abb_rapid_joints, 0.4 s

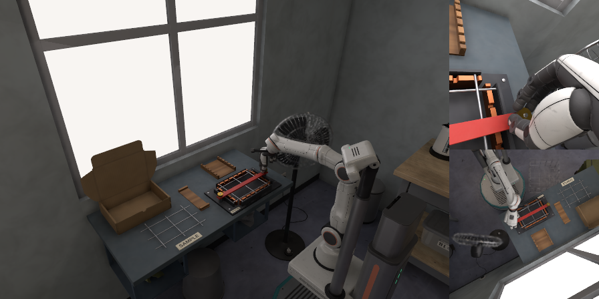R joints 1 -4 106 -45 60 36, 599 -70 69, 0 1 -100, 77 -64 0, 15, tips 32 56 172, 34 85 176, 8 99 179, -15 60 81, -31 58 73. Torso joints 292. Base. Camera -381 1093 1101, 65 -56 -51, -66 -75 0
MoveAbsJ [0.6,-4.4,106.5,-45.0,60.1,36.3], vmax, fine, tool0;
g_MoveTo 14.8;
Set_thumb [32.0,56.0,172.3];
Set_index [34.4,85.4,176.1];
Set_middle [8.5,98.8,179.3];
Set_ring [-14.5,60.2,80.8];
Set_little [-31.4,58.5,73.3];
Set_torso [292.5];
Set_base [0.0,0.0,0.0];

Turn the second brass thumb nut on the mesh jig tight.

MoveAbsJ [0.8,-4.5,106.5,-45.5,60.4,36.5], vmax, fine, tool0;
g_MoveTo 43.8;
Set_thumb [22.3,34.9,176.1];
Set_index [33.3,99.5,177.6];
Set_middle [8.6,99.1,177.4];
Set_ring [-14.5,58.1,90.8];
Set_little [-29.6,54.3,81.2];
Set_base [-0.1,-0.3,-0.1];
